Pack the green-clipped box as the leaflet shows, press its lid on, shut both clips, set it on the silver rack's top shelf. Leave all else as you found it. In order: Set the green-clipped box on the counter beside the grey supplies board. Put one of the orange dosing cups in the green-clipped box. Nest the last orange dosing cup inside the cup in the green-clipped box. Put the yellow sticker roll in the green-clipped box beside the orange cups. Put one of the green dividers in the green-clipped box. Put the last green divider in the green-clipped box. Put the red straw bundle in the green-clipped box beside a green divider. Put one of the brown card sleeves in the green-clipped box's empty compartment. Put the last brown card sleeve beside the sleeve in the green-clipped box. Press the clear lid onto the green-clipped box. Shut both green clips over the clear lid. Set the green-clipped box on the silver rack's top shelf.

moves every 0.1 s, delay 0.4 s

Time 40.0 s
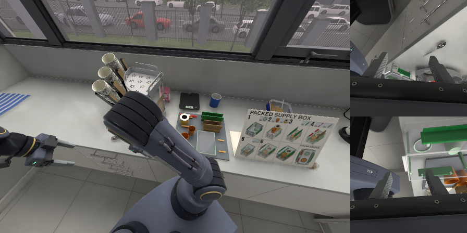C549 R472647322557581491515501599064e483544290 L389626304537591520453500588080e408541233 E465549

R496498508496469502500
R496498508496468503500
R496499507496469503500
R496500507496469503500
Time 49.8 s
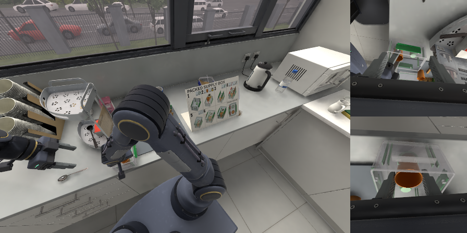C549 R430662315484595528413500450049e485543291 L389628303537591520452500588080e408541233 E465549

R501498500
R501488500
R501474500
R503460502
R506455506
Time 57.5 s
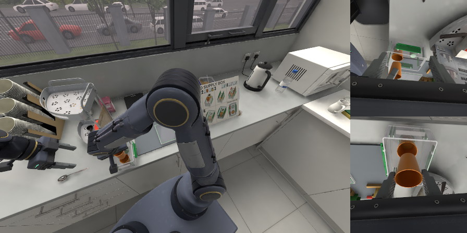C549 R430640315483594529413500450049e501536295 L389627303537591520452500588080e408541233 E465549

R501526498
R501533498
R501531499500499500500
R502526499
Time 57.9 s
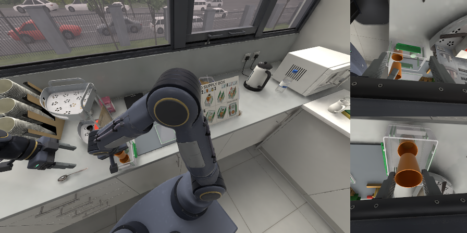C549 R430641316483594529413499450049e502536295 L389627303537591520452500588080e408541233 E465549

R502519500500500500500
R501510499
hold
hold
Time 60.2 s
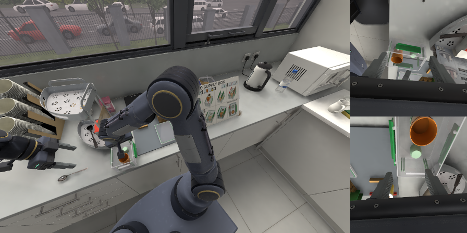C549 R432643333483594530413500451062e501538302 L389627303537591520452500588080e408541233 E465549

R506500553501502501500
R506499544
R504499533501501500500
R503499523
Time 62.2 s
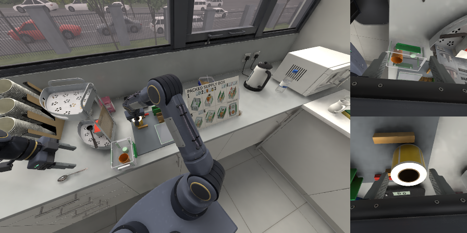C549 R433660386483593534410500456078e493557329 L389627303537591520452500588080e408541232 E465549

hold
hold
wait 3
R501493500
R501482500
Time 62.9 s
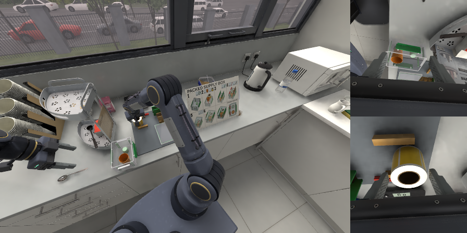C549 R433661386483593534410500456076e492557329 L389627303537591520452500588080e408541232 E465549

R500469499
R500459498500501500497
R502456491
R504458479500503500500
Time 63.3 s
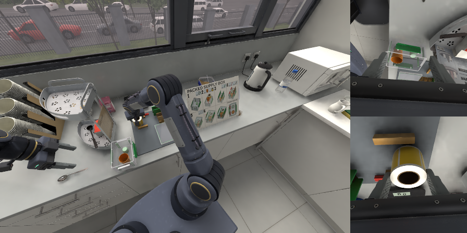C549 R433659386483593534410500456065e493557329 L389627303537591520452500588080e408541232 E465549

R506469464500505500500e514478477
R508484452500507500500
R508497446500508500500
R506502444500508500500
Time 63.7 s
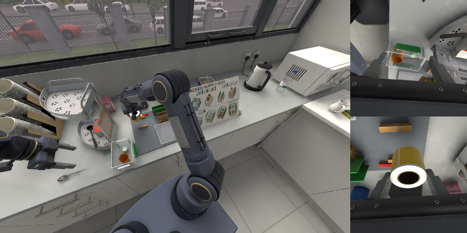C549 R433643383483593534410500457065e498551325 L389627303537591520452500588080e408541232 E465549

R502502445500508500500
R497502446499508500500
R489502448499508499500
R480503451500508499500
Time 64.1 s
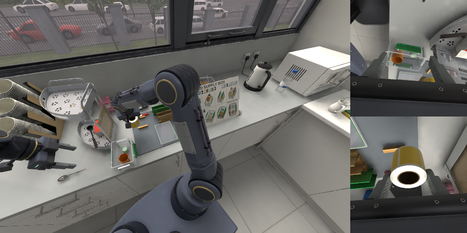C549 R436638364487592536406500466065e502542314 L389628303537591520452500588080e408541233 E465549

R476502460500506500500
R478501471500504500500
R484500483500503501500
hold
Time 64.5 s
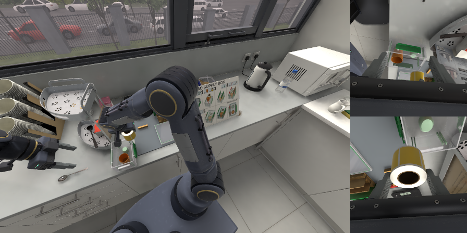C549 R433639342492593536403500477065e500539303 L389628303537591520452500588080e408541233 E465549

hold
R502499500
hold
R501505499
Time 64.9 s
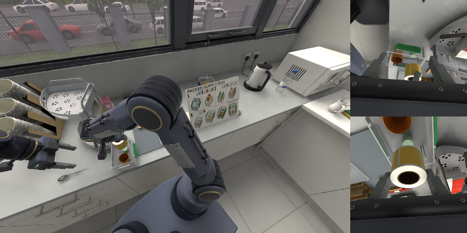C549 R424640332494592537401500483065e491541296 L389628303537591520452500588080e408541233 E465549

R501515500
R502524500
R502529500
R502526500500499500500
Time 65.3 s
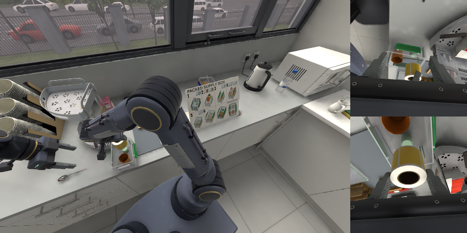C549 R424640332493593537401500483065e491541296 L389628303537591520452500588080e408541233 E465549

R502521500
R502517500
R501515500
R501515500
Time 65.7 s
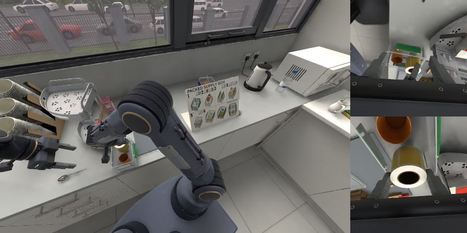C549 R425650332493593537402500483065e487543295 L389628303537591520452500588080e408541233 E465549

R501515500
R502512499
hold
hold
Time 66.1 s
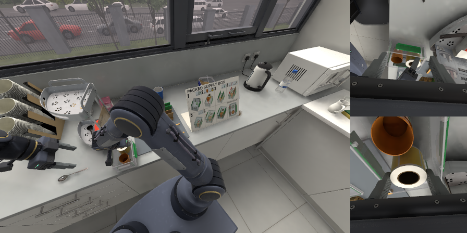C549 R425658332493593537402500482065e481547295 L389628303537591520452500588080e408541233 E465549

R501499500
hold
R501499500500500500510
R502499499500500500505
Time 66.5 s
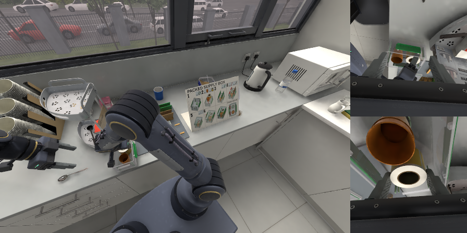C549 R425662332493593537402500482065e479549295 L389628303537591520452500588080e408541233 E465549

hold
R501499500
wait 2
R502493499
R502481499
R502466501500501500500
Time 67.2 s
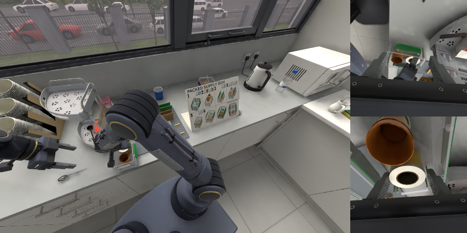C549 R425662332493593537402500482070e479549295 L389628303537591520452500588080e408541233 E465549

R504454505500503500500
R511457516499509500500
R521469532500518500500
R529484545500525500500e509500516
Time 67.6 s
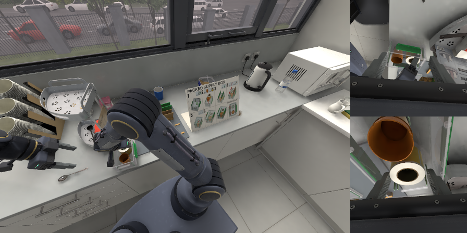C549 R425657332493593537402500482070e483546295 L389628303537591520452500588080e408541233 E465549

R531491548500527500500
R532493549500528500500
R533493549500528500500
R532494548500528500500
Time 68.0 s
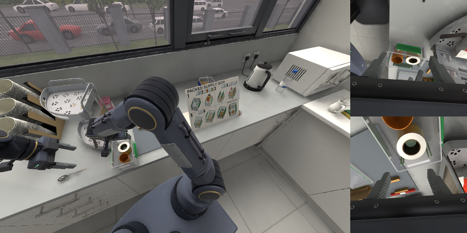C549 R430642341500593537400500500070e491542299 L389628303537591520452500588080e408541233 E465549

R531494548500527500500
R531494549500528500500
R532493548500528500500
R531493547500527500500
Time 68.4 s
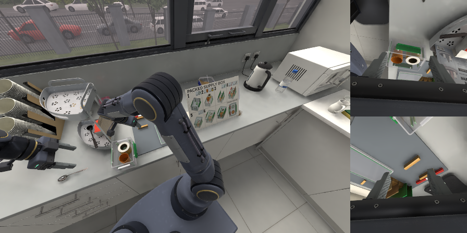C549 R441639359513593535406500534070e491543305 L389627303537591520452500588080e408541233 E465549

R531494547500527500500
R527495540500524500500
R522495533501520500500
R515496522501513500500
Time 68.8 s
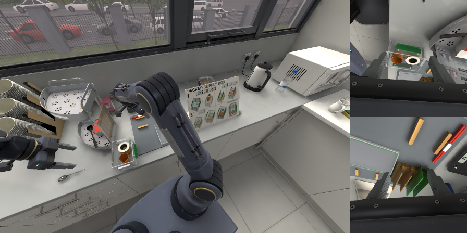C549 R454637379525593526426501568070e490548314 L389627303537591520452500588080e408541233 E465549

R510498515501509500500
R507498509500505500500
R503499503500502500500
hold
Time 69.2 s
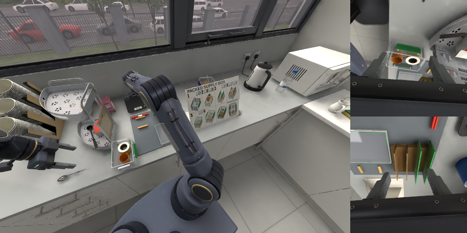C549 R464635396533593516454501589070e488557324 L389627303537591520452500588080e408541232 E465549

hold
hold
hold
R507507505500500500460
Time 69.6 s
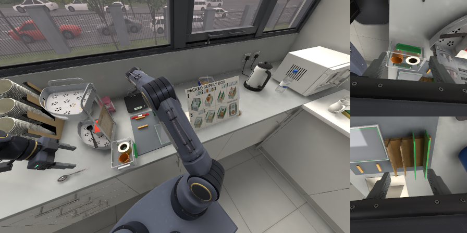C549 R467634400534593513462501592070e488560328 L389627303537591520452500588080e408540232 E465549

R514515511500500500460
R521524517500500500460
R523529518
R519534515
R512534509501500501466
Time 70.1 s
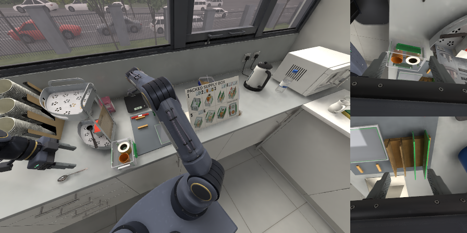C549 R468635401534593514462500592070e488560329 L389627303537591520452500588080e408541233 E465549

R506530503
R502522500
R501512499
hold
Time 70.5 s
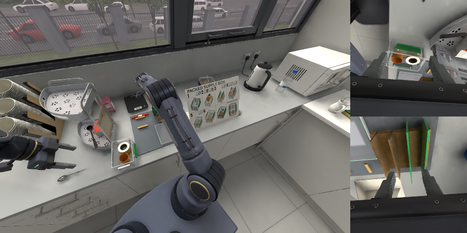C549 R476649409534593513462501592037e489566335 L389627303537591520452500588080e408541232 E465549

hold
hold
hold
hold
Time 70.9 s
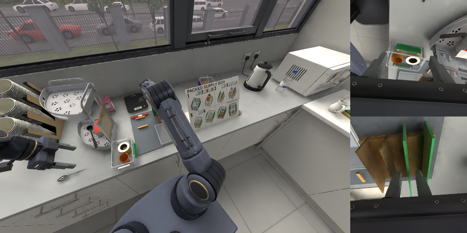C549 R477657409534593514462500592024e488569337 L389627303537591520452500588080e408540232 E465549

hold
hold
R500499499
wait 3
R500499499500500500476
hold
hold
R501500499
hold
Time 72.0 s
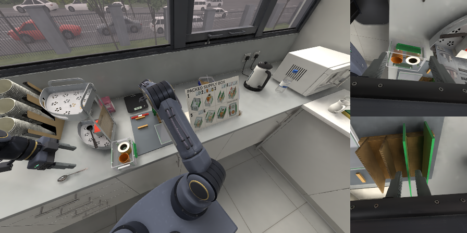C549 R477657409533593514462500592024e488568337 L389627303537591520452500588080e408541232 E465549

hold
R501494499
R501483499
R501469499
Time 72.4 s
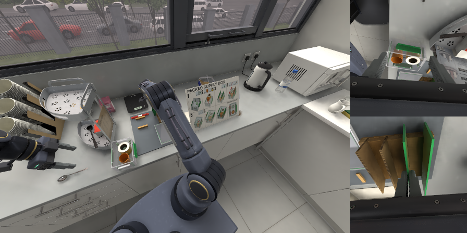C549 R476657409533593514462500592002e488569337 L389627303537591520452500588080e408541232 E465549

R501459499
R501457491500497500500
R499461477500492499500
R496471462500486499500
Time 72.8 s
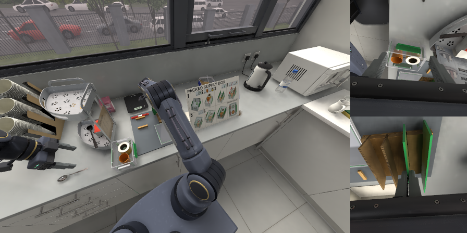C549 R477652409533593514462500592002e488567336 L389627303537591520452500588080e408541232 E465549

R493485451499482500500
R489497448499480500500
R484501448499478500500
R479501451499478500500e514481476
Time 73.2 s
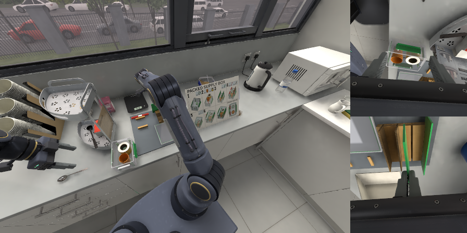C549 R476636403533593517455500589002e492558330 L389627303537591520452500588080e408541232 E465549

R474500451499477501500
R470500453499477501500
R468500455499478500500
R467501457499478500500
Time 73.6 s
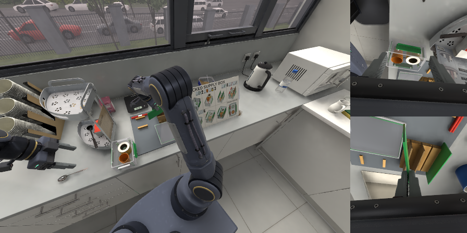C549 R471635383526593525431500572002e498545315 L389627303537591520452500588080e408541233 E465549

R465501457499477500500
R464500457499477500500
R463500457499478500500
R464500458499478500500
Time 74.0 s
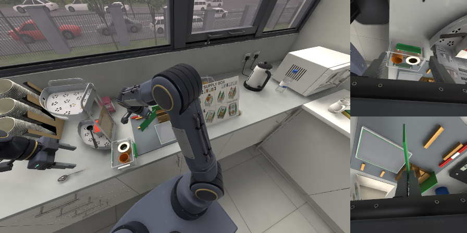C549 R458635364517594531411501546002e502539307 L389628303537591520452500588080e408541233 E465549

R465501459499478501500
R465501458499478501500
R464501458499478501500
R467500460499479500500
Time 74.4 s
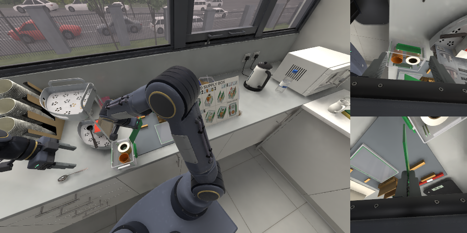C549 R441635345505594534401501511002e499538300 L389628303537591520452500588080e408541233 E465549

R472500466499482500500
R479499474499486501500
R486500483499491501500
R493499490500495501500
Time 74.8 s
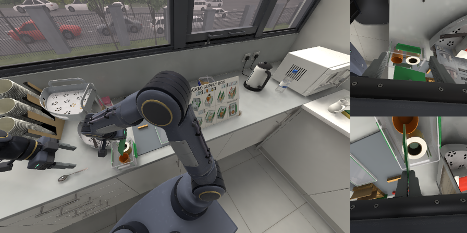C549 R428636330495594533401501484002e496539297 L389628303537591520452500588080e408541233 E465549

R498500496
hold
hold
hold
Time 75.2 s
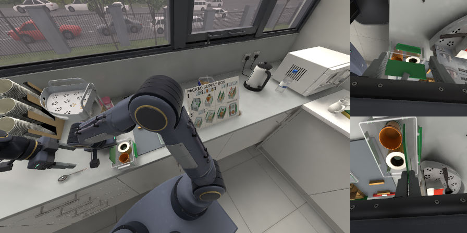C549 R419636320489594531406500466002e493540295 L389628303537591520452500588080e408541233 E465549

R502499500
hold
R503499501
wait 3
R501502500
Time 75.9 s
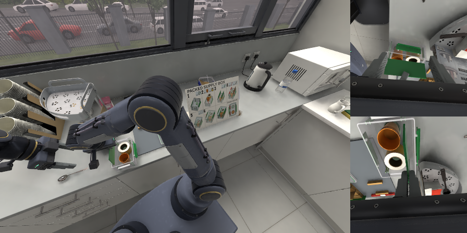C549 R419636320489594531406500466002e493540295 L389628303537591520452500588080e408541233 E465549

R502505500499501500500
R502507500
R502507500
R501505501
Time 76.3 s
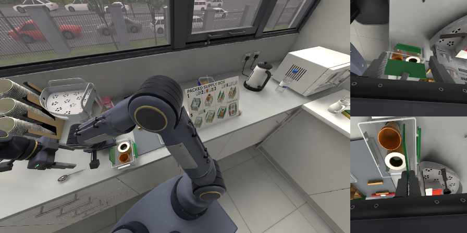C549 R419636320489594531406500466002e493540295 L389628303537591520452500588080e408541233 E465549

R501503502
R501504501502500500500
R501507499503500501500
R502508497503500501500
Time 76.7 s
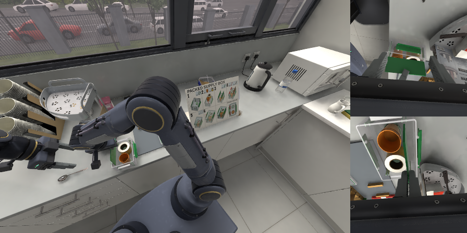C549 R420639320489595530406500467002e491541295 L389628303537591520452500588080e408541233 E465549

R502507498502500501500
R502506499
R501505499
R502504499
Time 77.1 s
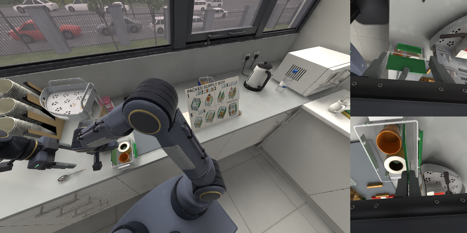C549 R419642320489594533406500467002e490541294 L389628303537591520452500588080e408541233 E465549

R502504499
hold
R501501500
hold
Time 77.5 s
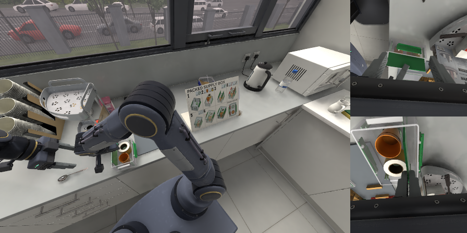C549 R420645320488593534406500467002e488542293 L389628303537591520452500588080e408541233 E465549

hold
R502508500
R502517500
R502523500
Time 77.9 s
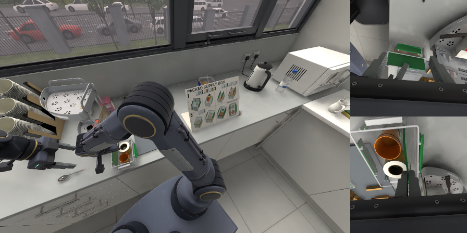C549 R420646320488593534406500467002e488542293 L389628303537591520452500588080e408541233 E465549

R501523500501499500500
R501521499
R501517499
R502509500500500501500
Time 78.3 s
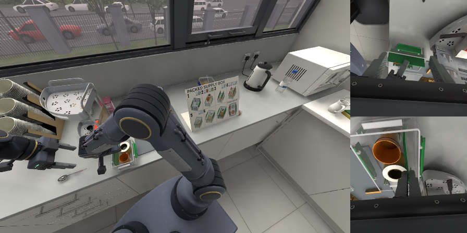C549 R420652320488593534406500467002e484544292 L389628303537591520452500588080e408541233 E465549

R502504500
hold
hold
R501499500500500500511
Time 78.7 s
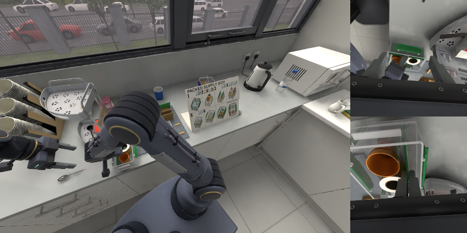C549 R420659320488593534406501466002e480547291 L389628303537591520452500588080e408541233 E465549

hold
hold
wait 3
R501493499
R501482499
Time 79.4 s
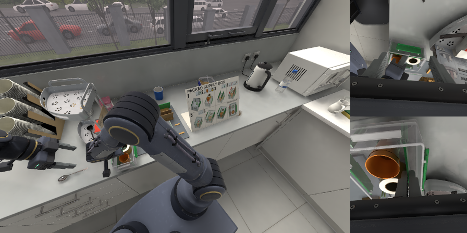C549 R420659320488593534406500466002e480547291 L389628303537591520452500588080e408541233 E465549

R502468502500501500500
R504458506500503500500
R509457515500508500500
R516462529500514500500
